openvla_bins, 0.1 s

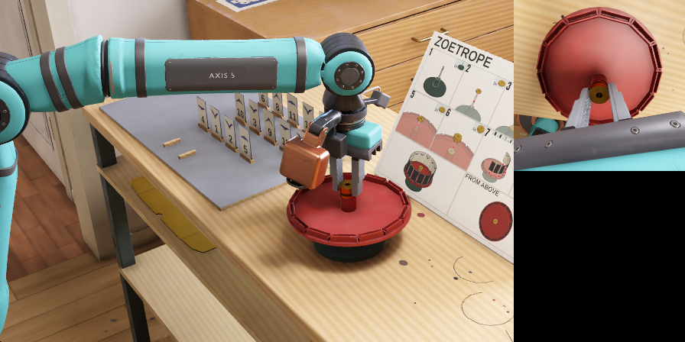R 155 24 1463, 7 86 50, 81 24 -53, 27. Camera 888, -8 -86 -51

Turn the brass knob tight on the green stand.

128 128 128 128 128 128 91
